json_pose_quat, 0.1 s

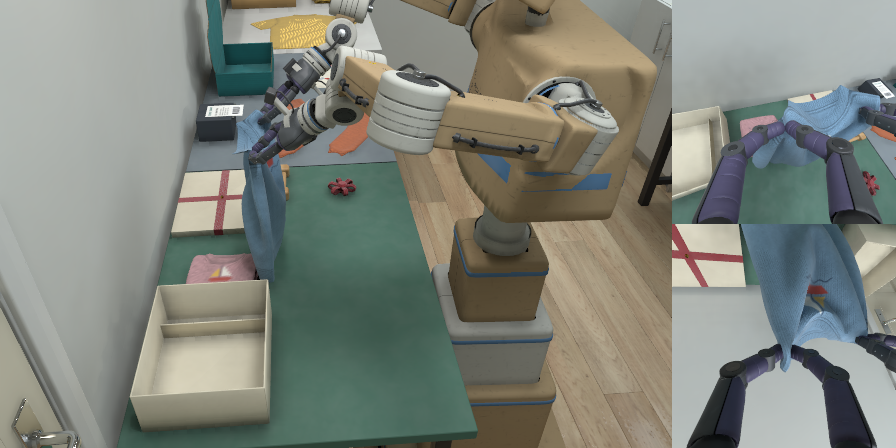R 535 -77 1131, 72 35 -60, -26 94 23, 1, tips 0 -6 145, 0 11 146. L 537 64 1130, 72 -34 -60, -26 -94 21, 0, tips 0 9 144, 0 -6 144. Base. Camera 393 1047 1694, -1 -80 -60, -100 2 -1
{"right": {"position": [0.535, -0.077, 1.131], "rotation": [0.416, -0.073, 0.892, 0.160], "gripper": 0.001, "thumb": [0.000, -0.006, 0.145], "index": [0.000, 0.011, 0.146]}, "left": {"position": [0.537, 0.064, 1.130], "rotation": [0.154, 0.893, -0.075, 0.417], "gripper": 0.000, "thumb": [0.000, 0.009, 0.144], "index": [0.000, -0.006, 0.144]}, "base": [0.000, 0.000, 0.000]}

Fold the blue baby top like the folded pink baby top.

{"right": {"position": [0.536, -0.077, 1.128], "gripper": 0.000, "thumb": [0.000, 0.008, 0.138], "index": [0.000, -0.010, 0.135]}, "left": {"position": [0.537, 0.064, 1.127], "thumb": [0.000, -0.008, 0.135], "index": [0.000, 0.019, 0.129]}}
